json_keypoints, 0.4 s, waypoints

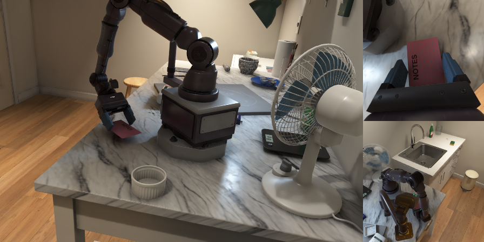R 195 -155 51, -12 78 -62, 99 16 0, 76. Camera 597 734 493, -54 -74 -40, -82 56 9
{"arm": {"points": [209.3, -248.5, 124.8, 147.4, -162.5, 50.8, 242.1, -147.7, 50.9]}}

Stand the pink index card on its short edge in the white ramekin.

{"arm": {"points": [228.5, -145.0, 235.4, 174.7, -96.7, 128.5, 268.1, -79.9, 131.2]}}
